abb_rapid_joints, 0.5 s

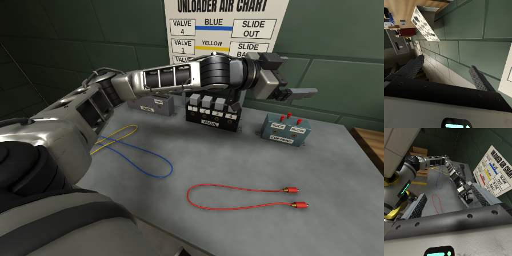R joints 105 43 -41 90 -43 88 -44, 336 -103 484, -7 89 -45, 87 28 41, 110. L joints 82 49 -73 118 32 -30 38, 534 40 280, 73 -68 -8, 66 67 33, 110. Torso joints 367. Base. Head 35 39. Camera 110 50 391, 63 45 -63, 58 -82 0
T_ROB_R: MoveAbsJ [104.7,42.7,-41.1,90.2,-42.8,88.0,-43.5], vmax, fine, tool0;
T_ROB_R: g_MoveTo 110.0;
T_ROB_L: MoveAbsJ [82.3,49.2,-73.5,118.1,32.0,-30.1,37.5], vmax, fine, tool0;
T_ROB_L: g_MoveTo 110.0;
Set_torso [367.1];
Set_base [0.0,0.0,0.0];
Set_head [35.3,39.3];

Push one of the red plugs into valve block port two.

T_ROB_R: MoveAbsJ [104.9,42.6,-41.1,90.0,-42.8,88.2,-43.5], vmax, fine, tool0;
T_ROB_L: MoveAbsJ [88.8,37.1,-81.2,118.0,55.0,-58.4,51.4], vmax, fine, tool0;
Set_torso [364.6];
Set_base [-0.1,0.0,0.0];
